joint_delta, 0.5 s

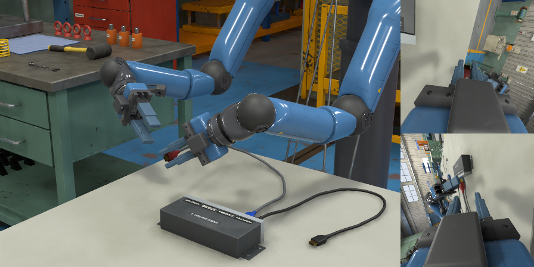R joints 5 27 81 64 -92 8, 630 -63 121, 19 89 -42, 10 -44 -89, 36. L joints 0 24 86 50 -78 27, 663 48 99, 41 -75 -52, 15 -51 85, 19. Torso joints 643. Camera 1425 1035 594, -61 -71 -33, -75 66 -1

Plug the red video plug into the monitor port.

R457488416665564475500 L567455470750531380481
